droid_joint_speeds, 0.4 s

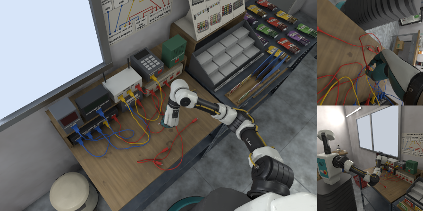R joints 20 53 108 86 -103 -113, 443 -373 934, 52 2 -85, -56 76 -33, 0, tips 16 38 124, 16 60 125, 7 45 62, -10 42 56, -22 41 51. Torso joints 332. Base. Camera 331 131 1967, 14 -49 -86, -93 -35 5

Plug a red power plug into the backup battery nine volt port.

[-0.15, 0.38, -0.38, 0.06, 0.09, 0.05, 1.00, 0.000, 0.000, 0.000, 0.000, 0.000, 0.000, 0.000, 0.000, 0.000, 0.000, 0.000, 0.000, 0.000, 0.000, 0.000, 0.000, 0.000, 0.000, 0.000]
